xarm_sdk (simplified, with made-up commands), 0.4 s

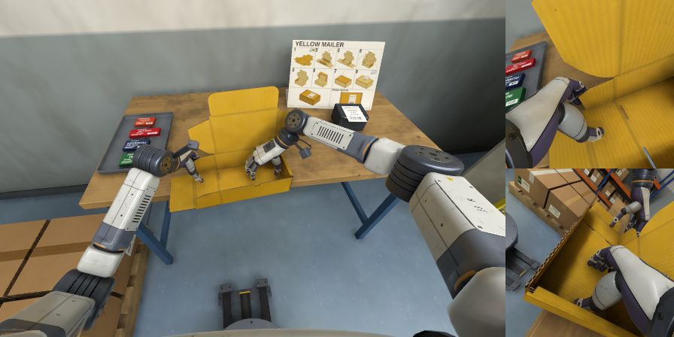R 594 -59 17, 0 1 -100, -20 98 1, 73, tips 17 2 124, 21 88 125, 4 91 125, -12 91 122, -27 91 109. L 604 172 30, 5 -37 -93, -98 -21 3, 62, tips 15 -8 125, 21 -85 126, 4 -85 125, -12 -86 122, -26 -84 111. Base. Head -2 49. Camera 125 -2 580, 66 -2 -75, -3 -100 0
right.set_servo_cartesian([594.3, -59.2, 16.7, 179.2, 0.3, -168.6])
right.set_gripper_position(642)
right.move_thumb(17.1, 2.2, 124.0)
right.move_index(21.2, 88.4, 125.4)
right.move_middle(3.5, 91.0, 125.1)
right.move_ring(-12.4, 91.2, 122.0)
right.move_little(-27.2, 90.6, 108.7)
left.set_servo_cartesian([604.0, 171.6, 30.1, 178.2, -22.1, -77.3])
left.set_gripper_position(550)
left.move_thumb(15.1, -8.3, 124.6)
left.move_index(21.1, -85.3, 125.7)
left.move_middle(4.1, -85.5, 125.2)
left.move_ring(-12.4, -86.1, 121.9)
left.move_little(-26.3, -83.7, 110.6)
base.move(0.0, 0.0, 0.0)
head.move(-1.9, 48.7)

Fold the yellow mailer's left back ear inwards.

right.set_servo_cartesian([594.3, -60.7, 5.6, 178.8, -0.1, -168.4])
right.set_gripper_position(616)
right.move_thumb(15.1, 5.2, 124.0)
right.move_index(21.2, 89.6, 125.4)
right.move_middle(4.3, 89.8, 125.8)
right.move_ring(-12.4, 91.3, 122.0)
right.move_little(-27.6, 92.2, 108.6)
left.set_servo_cartesian([582.8, 165.3, 27.5, 179.1, -18.7, -78.1])
left.set_gripper_position(555)
left.move_thumb(15.1, -8.0, 124.7)
left.move_index(21.2, -85.8, 125.7)
left.move_middle(4.1, -85.4, 125.7)
left.move_ring(-12.4, -86.5, 121.9)
left.move_little(-27.2, -87.5, 109.1)
base.move(0.0, 0.1, 0.0)
